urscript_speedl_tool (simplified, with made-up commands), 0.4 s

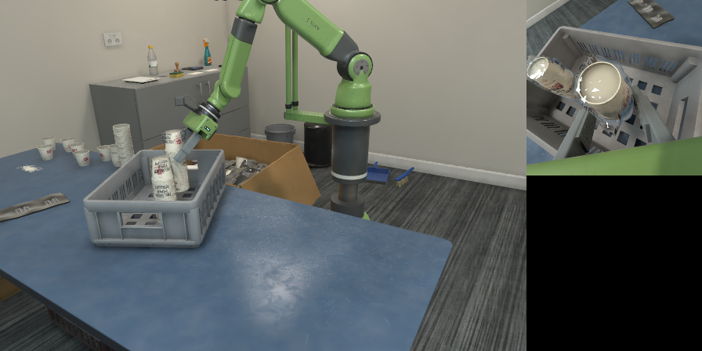R -253 351 1015, -63 69 -34, -48 0 88, 51. Camera 491, -1 38 93, 100 3 0

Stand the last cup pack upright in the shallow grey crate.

speedl(in_tool([-0.047, 0.003, 0.045, 0.00, 0.00, 0.00]), a=5)
rq_move(137)
